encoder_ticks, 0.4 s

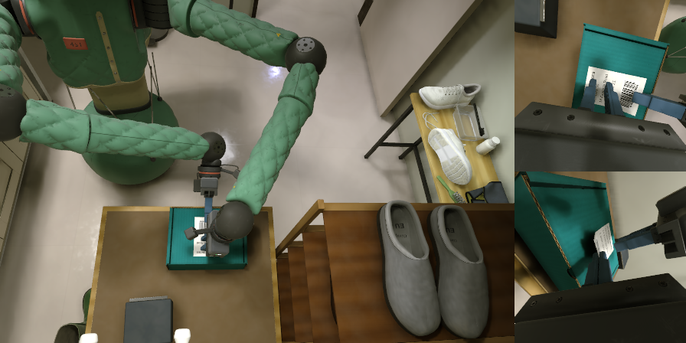R joints 113 -7 -117 95 -126 87 32, 791 261 128, 86 -20 -47, 46 -11 88, 0. L joints 110 44 -112 88 -60 73 -67, 866 238 144, -4 -32 -95, -97 23 -4, 16. Torso joints 458. Base. Camera 1095 181 1133, -38 23 -90, 25 96 14
3333,1969,720,3124,611,3039,2410,0,3303,2551,774,3053,1369,2876,1289,16,458,0,0,2048

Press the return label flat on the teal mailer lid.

3332,1968,721,3123,612,3039,2410,0,3284,2552,768,3057,1357,2854,1287,16,457,0,0,2048
